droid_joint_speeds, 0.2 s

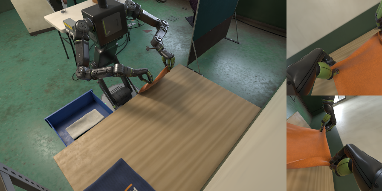R joints 43 33 -34 92 74 -47 -57, 606 -103 1021, 59 23 -77, 18 90 41, 0, tips 15 37 124, 22 50 126, 4 46 125, -13 47 122, -27 49 109. L joints 51 39 -64 108 7 -60 73, 588 107 992, 46 -18 -87, -89 0 -46, 0, tips 16 -36 125, 21 -52 126, 4 -51 126, -12 -47 122, -28 -49 109. Torso joints 477. Base. Camera 1214 -682 1849, -50 42 -76, 68 73 -5

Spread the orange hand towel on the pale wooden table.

[0.02, -0.14, -0.02, -0.21, -0.22, 0.15, 0.17, 1.00, 0.000, 0.000, 0.000, 0.000, 0.000, 0.000, 0.000, 0.000, 0.000, 0.000, 0.000, 0.000, 0.000, 0.000, 0.000, -0.02, -0.10, 0.00, -0.28, -0.08, 0.20, -0.01, 1.00, 0.000, 0.000, 0.000, 0.000, 0.000, 0.000, 0.000, 0.000, 0.000, 0.000, 0.000, 0.000, 0.000, 0.000, 0.000, 0.000, 0.000, 0.000, 0.00]
